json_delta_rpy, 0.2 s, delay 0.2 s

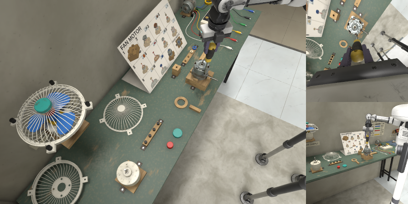R 718 -30 275, 0 0 -100, -71 -70 0, 31. Base. Camera 563 596 913, 31 -39 -87, -84 -53 -6

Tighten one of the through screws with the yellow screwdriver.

{"arm": {"position": {"x": 0.1, "y": 0.3, "z": 3.0}, "rotation": {"roll": -0.1, "pitch": -0.1, "yaw": -11.1}, "grip": 0.19}}
